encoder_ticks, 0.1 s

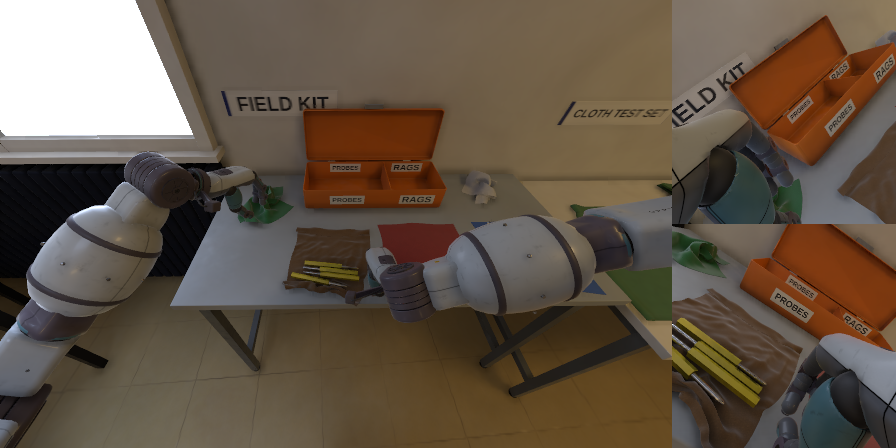R joints 109 45 -121 134 17 -77 109, 558 -101 859, 14 1 -99, 99 0 14, 0, tips 24 45 133, 27 71 135, 9 54 91. L joints 48 44 -17 119 47 -70 12, 709 230 1003, 23 -11 -97, -88 41 -25, 29, tips 21 -33 153, 30 -83 155, 6 -83 155. Torso joints 480. Base. Head 0 45. Camera 197 0 1445, 71 0 -71, 0 -100 0
3286,2565,668,3573,2237,1168,3290,0,24,45,133,27,71,135,9,54,91,2592,2546,1853,3406,2585,1252,2180,29,21,-33,153,30,-83,155,6,-83,155,480,0,0,2048,2049,2561

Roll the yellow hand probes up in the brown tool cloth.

3286,2588,654,3604,2165,1169,3278,3,24,40,133,26,76,135,9,54,93,2592,2546,1853,3406,2585,1252,2180,29,21,-34,153,30,-82,155,6,-82,155,480,0,0,2048,2049,2560
